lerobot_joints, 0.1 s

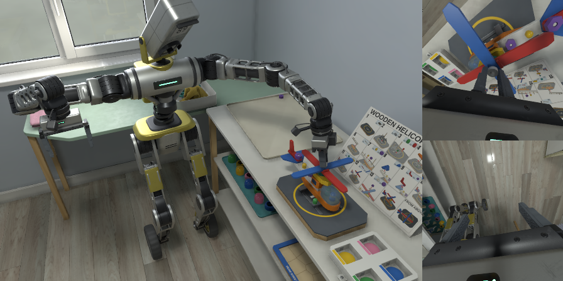R joints 135 82 -106 110 106 -114 30, 330 -399 339, 0 0 -100, 0 -100 0, 110. L joints 96 38 -101 48 89 -81 -129, 615 390 198, 15 14 -98, -65 76 0, 23. Torso joints 392. Base. Camera 1280 -310 917, -76 32 -57, 41 91 -4
{"right_j1.pos": 135.0, "right_j2.pos": 82.1, "right_j3.pos": -106.3, "right_j4.pos": 110.0, "right_j5.pos": 106.1, "right_j6.pos": -114.3, "right_j7.pos": 30.5, "right_grip.pos": 100, "left_j1.pos": 96.2, "left_j2.pos": 37.8, "left_j3.pos": -100.8, "left_j4.pos": 47.9, "left_j5.pos": 89.0, "left_j6.pos": -80.7, "left_j7.pos": -129.5, "left_grip.pos": 21, "t1.pos": 392.4, "forward.pos": 0.0, "left.pos": 0.0, "turn_left.pos": 0.0}

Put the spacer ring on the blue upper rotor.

{"right_j1.pos": 135.0, "right_j2.pos": 82.1, "right_j3.pos": -106.3, "right_j4.pos": 110.0, "right_j5.pos": 106.1, "right_j6.pos": -114.3, "right_j7.pos": 30.5, "right_grip.pos": 100, "left_j1.pos": 96.1, "left_j2.pos": 38.1, "left_j3.pos": -100.7, "left_j4.pos": 47.8, "left_j5.pos": 89.0, "left_j6.pos": -80.6, "left_j7.pos": -129.8, "left_grip.pos": 0, "t1.pos": 392.4, "forward.pos": -0.1, "left.pos": 0.0, "turn_left.pos": 0.0}
